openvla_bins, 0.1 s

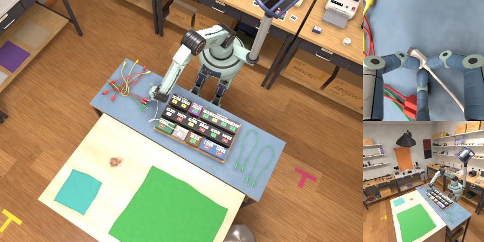R -183 -187 1826, -27 -16 95, 37 89 26, 14, tips 0 -15 133, 14 6 132, -14 6 132. Base. Camera 1626, 2 -38 -92

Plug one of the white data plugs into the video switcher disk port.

128 128 128 128 128 128 16 128 125 128 128 128 128 129 127 128 128 128 128
